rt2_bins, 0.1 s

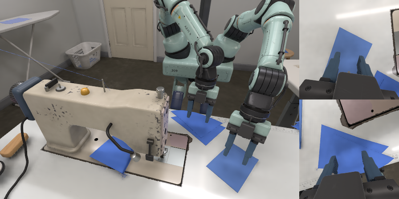R 430 42 46, 13 -2 -99, -17 -98 0, 57. L 583 160 50, 31 -12 -94, -34 -94 0, 42. Camera 971 21 492, -78 -24 -58, -28 96 -2

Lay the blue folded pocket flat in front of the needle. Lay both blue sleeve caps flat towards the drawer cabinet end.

0 128 128 128 128 128 128 99 128 128 128 128 128 128 142
